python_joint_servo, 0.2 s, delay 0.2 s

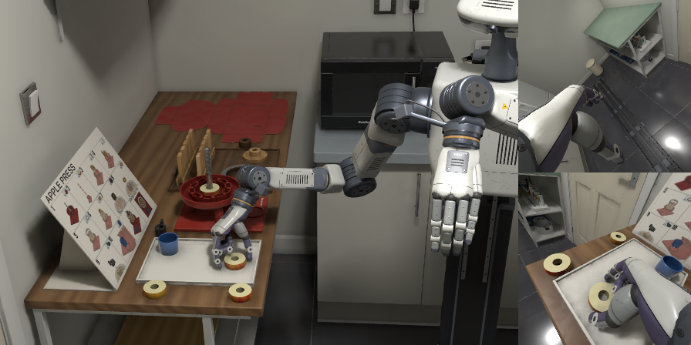R joints -30 18 63 108 57 -67 8, 263 -599 23, 32 28 -91, 67 -75 0, 46, tips 15 5 124, 15 88 125, 6 44 74, -10 41 66, -22 39 59. L joints 102 1 -69 68 59 -98 61, 621 -71 417, 0 0 -100, -100 0 0, 96, tips 15 12 123, 21 -106 124, 4 -106 125, -13 -107 122, -28 -104 102. Torso joints 721. Base. Camera 1675 -29 1059, -84 -29 -46, -31 95 -4
right.servo_j([-0.526, 0.314, 1.102, 1.893, 0.997, -1.168, 0.138])
right.gripper.move(0.046)
right.move_thumb(0.015, 0.005, 0.124)
right.move_index(0.015, 0.088, 0.125)
right.move_middle(0.006, 0.044, 0.074)
right.move_ring(-0.010, 0.041, 0.066)
right.move_little(-0.022, 0.039, 0.059)
left.servo_j([1.786, 0.018, -1.207, 1.195, 1.037, -1.713, 1.058])
left.gripper.move(0.096)
left.move_thumb(0.015, 0.012, 0.123)
left.move_index(0.021, -0.106, 0.124)
left.move_middle(0.004, -0.106, 0.125)
left.move_ring(-0.013, -0.107, 0.122)
left.move_little(-0.028, -0.104, 0.102)
torso.move(0.721)
base.move(0.000, 0.000, 0.000)

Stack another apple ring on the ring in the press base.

right.servo_j([-0.525, 0.314, 1.100, 1.893, 0.994, -1.166, 0.139])
right.gripper.move(0.038)
right.move_thumb(0.015, 0.010, 0.124)
right.move_index(0.015, 0.083, 0.125)
right.move_ring(-0.010, 0.041, 0.065)
right.move_little(-0.021, 0.039, 0.059)
